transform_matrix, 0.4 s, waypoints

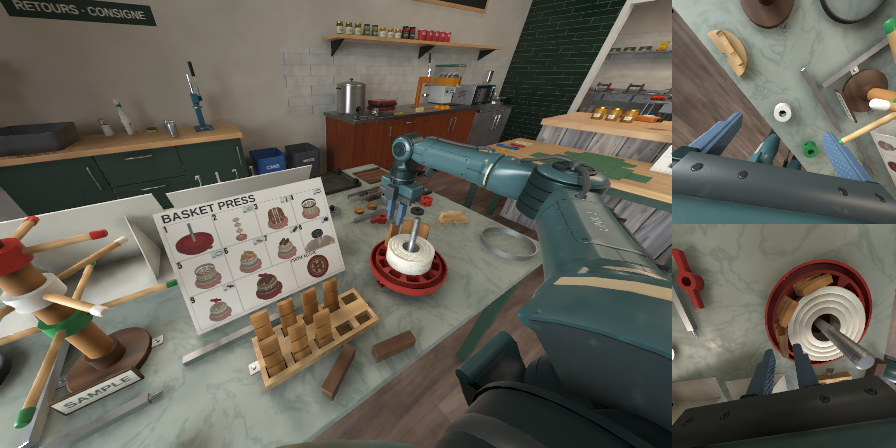R 501 -484 165, 0 0 -100, -100 -6 0, 26. L 339 399 254, 0 0 -100, 68 -74 0, 110. Base. Camera 105 -45 529, 71 -42 -57, -51 -86 0
right matrix: 0.064 -0.998 0.004 0.501 -0.998 -0.064 0.003 -0.484 -0.003 -0.004 -1.000 0.165; gripper: 0.026
left matrix: 0.735 0.678 -0.005 0.339 0.678 -0.735 -0.004 0.399 -0.006 0.000 -1.000 0.254; gripper: 0.110
base: 0.000 0.000 0.000

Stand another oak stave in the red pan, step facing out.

right matrix: 0.642 -0.766 -0.007 0.485 -0.766 -0.642 -0.001 -0.429 -0.004 0.005 -1.000 0.184; gripper: 0.030
